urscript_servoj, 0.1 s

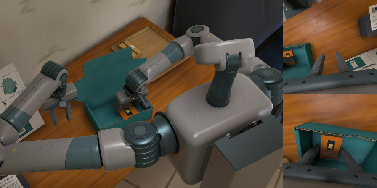R joints 73 9 -98 113 -124 91 -75, 486 58 20, 25 0 -97, 0 100 0, 84. L joints 79 71 -74 131 90 -96 60, 441 363 182, 0 0 -100, 0 100 0, 40. Torso joints 697. Base. Camera -455 596 1420, 54 -35 -77, -49 -87 5
servoj([1.2658, 0.1595, -1.7059, 1.9717, -2.1702, 1.5921, -1.3022]) # right
rq_move(87) # right
servoj([1.3741, 1.2336, -1.2979, 2.2863, 1.5730, -1.6771, 1.0467]) # left
rq_move(175) # left
set_torso([0.697])
set_base([0.000, 0.000, 0.0000])

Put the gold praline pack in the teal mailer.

servoj([1.3196, 0.1604, -1.6575, 2.0115, -2.0983, 1.6355, -1.2908]) # right
set_base([0.000, 0.000, -0.0003])
